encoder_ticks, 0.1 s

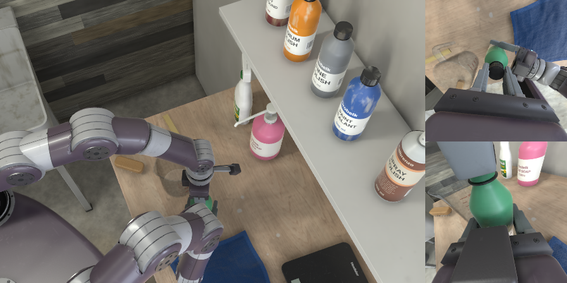R joints 12 64 61 69 -41 -85 -9, 461 -129 97, 83 48 -27, 50 -87 -1, 64. L joints -40 59 4 74 0 43 164, 448 -135 204, 0 0 -100, -82 -57 0, 33. Torso joints 936. Camera 31 -496 1476, 39 30 -87, 62 -79 0
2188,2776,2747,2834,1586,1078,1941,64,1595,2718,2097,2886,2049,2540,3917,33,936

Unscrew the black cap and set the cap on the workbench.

2189,2775,2747,2834,1584,1079,1942,55,1595,2712,2097,2889,2048,2546,3934,23,936
